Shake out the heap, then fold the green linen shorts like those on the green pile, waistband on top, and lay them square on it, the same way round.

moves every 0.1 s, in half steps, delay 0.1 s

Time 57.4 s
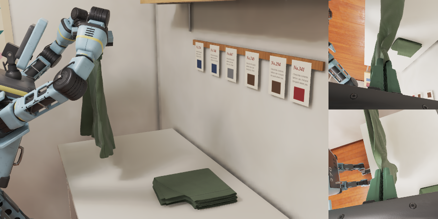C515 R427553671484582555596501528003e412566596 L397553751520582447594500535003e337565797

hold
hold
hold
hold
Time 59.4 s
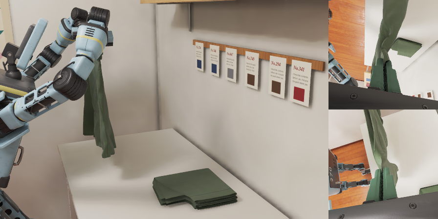C515 R427553671484582555596501528003e412566596 L397553751520582447594500535003e337565797

hold
hold
hold
hold
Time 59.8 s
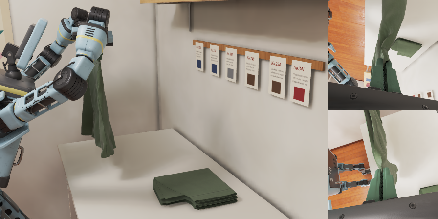C515 R427553671484582555596501528003e412566596 L397553751520582447594500535003e337565797

hold
hold
hold
hold
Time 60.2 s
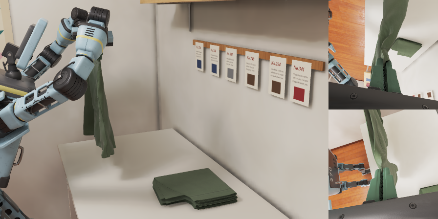C515 R427553671484582555596501528003e412566596 L397553751520582447594500535003e337565797

hold
hold
hold
hold
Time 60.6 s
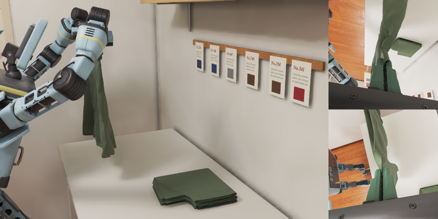C515 R427553671484582555596501528003e412566596 L397553751520582447594500535003e337565797

hold
hold
hold
hold
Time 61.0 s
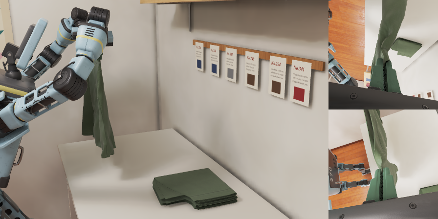C515 R427553671484582555596501528003e412566596 L397553751520582447594500535003e337565797

hold
R496496498 L497496500
R482480495499502498500 L482480492499500498500
R478478496 L479476489
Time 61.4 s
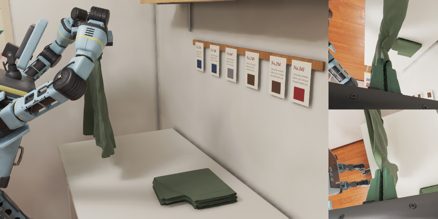C515 R426552671484582555596501527003e412566596 L397553751520582446594500535003e337565797

R537550518 L539548511e509522508
R590610536 L592610531e523556514
R522520507 L521520508e503508503
R424400471 L422400472e471448488
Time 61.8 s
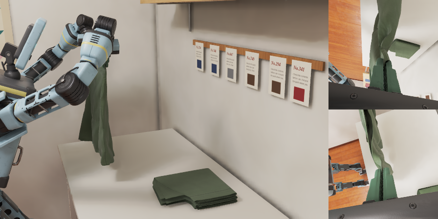C515 R435564675484582554596502527003e414571597 L406564753519582446594501535003e338569798

R460462485 L460460485e492482497
R558588521 L557588522e526552512
R539538514 L537538515e510520505
R449416481 L449418481e474450488
